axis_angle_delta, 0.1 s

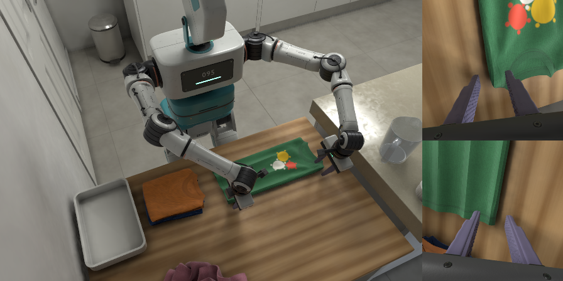R 494 -48 836, -28 0 -96, 96 1 -28, 45. L 498 337 836, -28 0 -96, -96 -1 28, 45. Base. Camera 1042 -337 1952, -59 22 -78, 38 93 -2

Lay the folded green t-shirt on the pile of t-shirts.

right position: 0.2 0.2 1.5; rotation: -0.01 -1.00 -0.08 3.1; gripper: 4.8
left position: 0.5 -0.2 1.5; rotation: 0.00 -1.00 0.09 2.8; gripper: 4.8
